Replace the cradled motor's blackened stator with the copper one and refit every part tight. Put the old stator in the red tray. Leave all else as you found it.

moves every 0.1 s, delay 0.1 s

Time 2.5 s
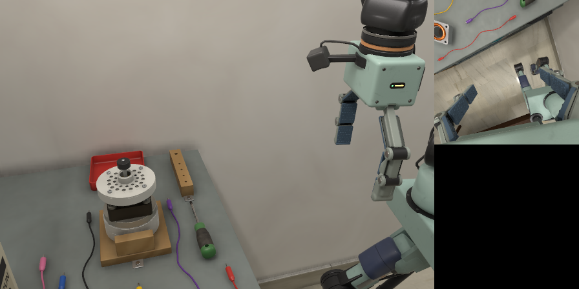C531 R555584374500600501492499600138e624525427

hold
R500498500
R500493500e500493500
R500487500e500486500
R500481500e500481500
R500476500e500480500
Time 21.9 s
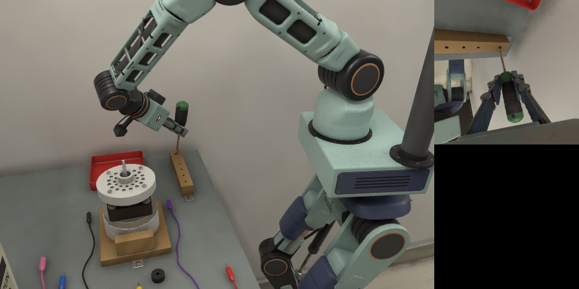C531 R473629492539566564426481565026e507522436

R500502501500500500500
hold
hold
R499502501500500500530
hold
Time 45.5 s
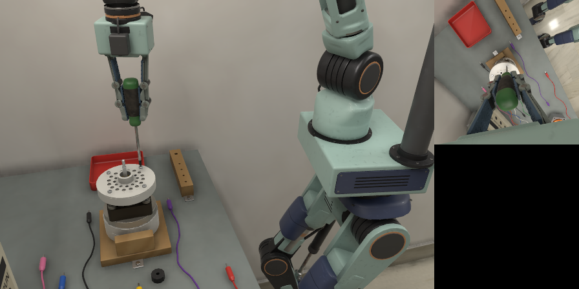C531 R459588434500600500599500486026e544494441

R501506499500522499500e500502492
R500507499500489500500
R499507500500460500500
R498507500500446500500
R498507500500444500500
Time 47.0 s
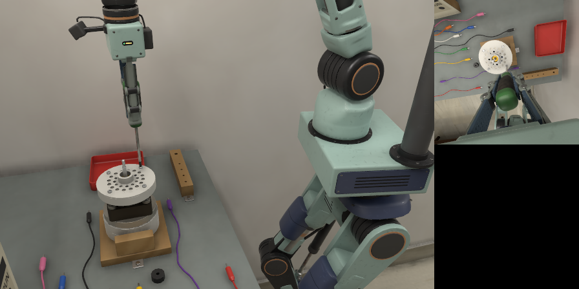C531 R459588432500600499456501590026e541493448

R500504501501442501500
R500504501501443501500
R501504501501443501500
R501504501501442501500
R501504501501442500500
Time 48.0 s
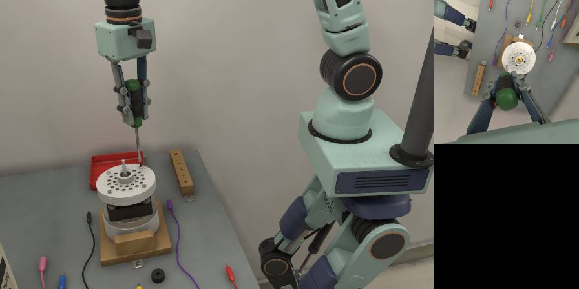C531 R460588432500600499440499420026e541493454

hold
hold
R499500501501504499500
R499498501501511499500
R499497501501528500500e502500493
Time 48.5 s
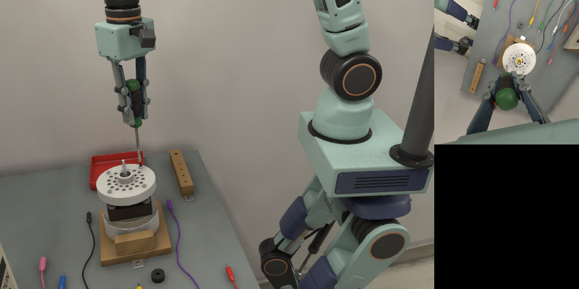C531 R460588432500600499442499418026e541493455

R500497501501545500500
R499498500501554500500
R498500499501556499500
R499500500500556499500
R499500500500556500500
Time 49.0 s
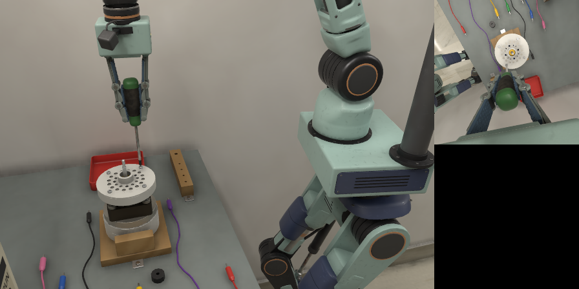C531 R459587432500600500400500495026e541493451

R499500500500556500500
R499500500500556499500
R499500501500556499500
R499500502500557500500
R500500501500556500500
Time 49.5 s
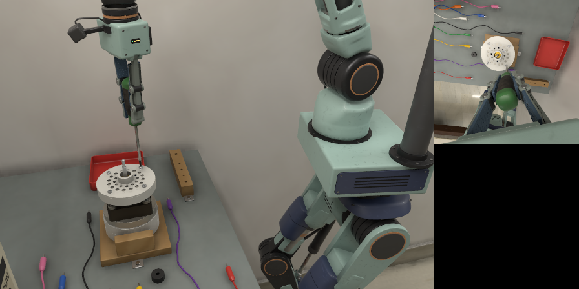C531 R458587433500600500446500584026e541493449

R500500501500556499500
R500500501500555499500
R500501501500556499500
R501501501500555500500e502500491
R501501501500556500500
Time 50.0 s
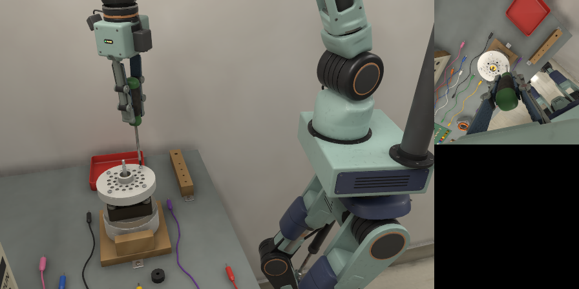C531 R458587433500600500545500589026e542493446

R501501500501557499500
R501501500500556499500
R501501500500556499500
R501501500500556499500
R501501500500556499500
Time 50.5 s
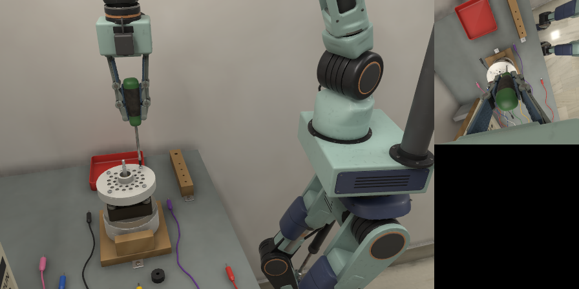C531 R459587433500600500599500515026e543493442

R501501499500554499500
R501504499500541499500
R501506499500522499500
R500507500500490500500
R500507500500460500500
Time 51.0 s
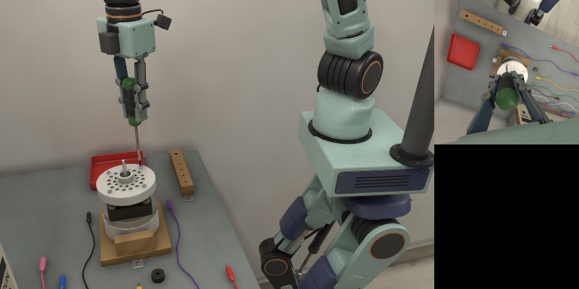C531 R459587433499600500581500441026e544494439

R499507500500446500500
R498507500500443500500
R498506500500442500500
R498506500500443500500
R499504501501443501500
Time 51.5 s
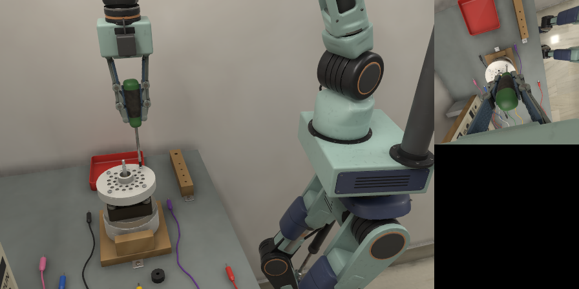C531 R459588433500600499594500535026e543494443

R499504501501443501500
R499504500501442501500
R499504500501443501500
R499504500501442501500
R499503500501443501500
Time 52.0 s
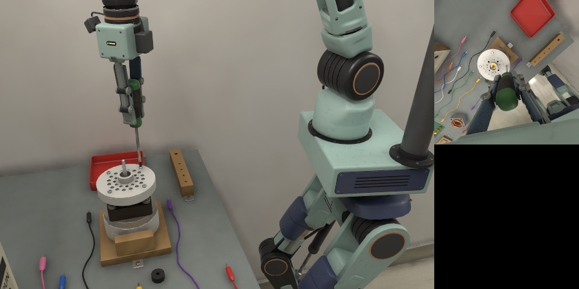C531 R459588433500600499517501599026e542493446

R499503500501443501500
R500503500501443501500
R500503501501443501500e499500502
R500503501501444501500
R500503501501442501500
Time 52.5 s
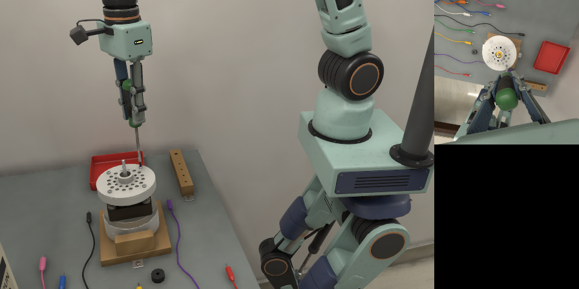C531 R459588432500600499431501572026e541493449

R501503501501442501500
R501503501501443501500
R501503501501443500500
R500503502501442500500
R500503502501446500500
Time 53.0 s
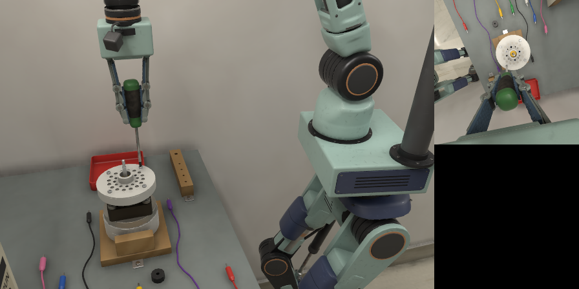C531 R459588432500600500406500466026e541493452

R501503502501465500500
R500503501501486500500
hold
hold
R500500501501503500500
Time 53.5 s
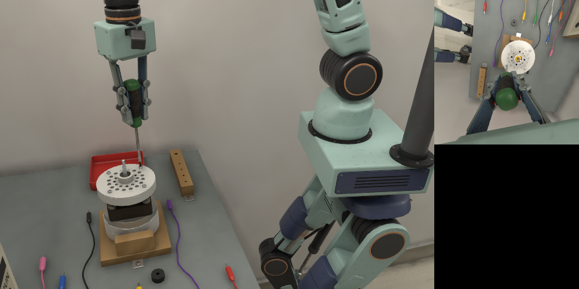C531 R459588432500600499427500431026e541493454

R500498501501510500500
R500497501501528500500
R499498501500546499500
R499499501500555499500
R498500500501556499500
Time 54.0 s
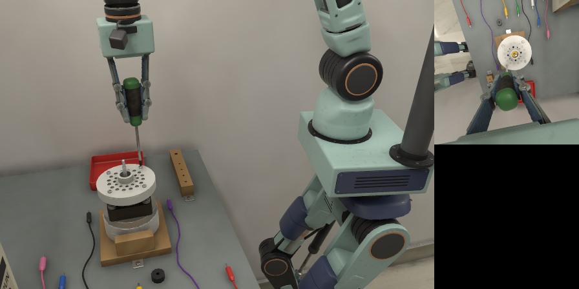C531 R459588432500600499403500475026e541493453

R499500500501556500500
R499500500501556500500
R499500501500557500500
R499500501500556499500
R499500501500555499500
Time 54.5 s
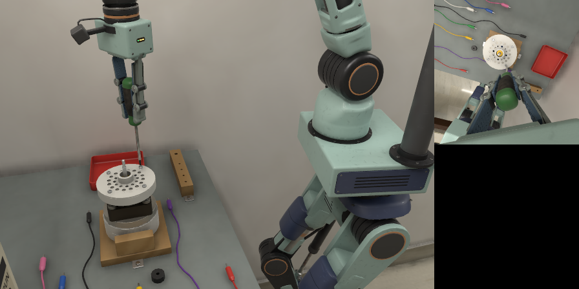C531 R459587432500600500430500572026e542493450

R499500501500555500500
R500500501500557500500e502501491
R500500501500556500500
R500500501500557499500
R501501501500556499500
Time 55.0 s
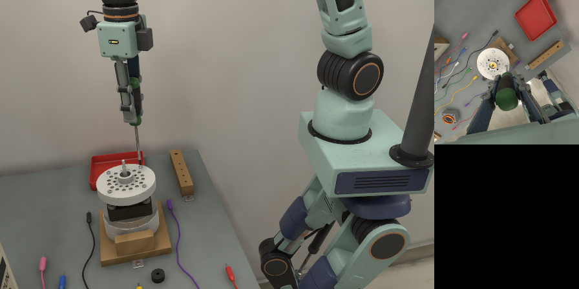C531 R458587433500600500527500596026e542493446

R501501501500555500500
R501501500500556500500
R501501500500556499500
R501501500500555499500
R502501500500556499500
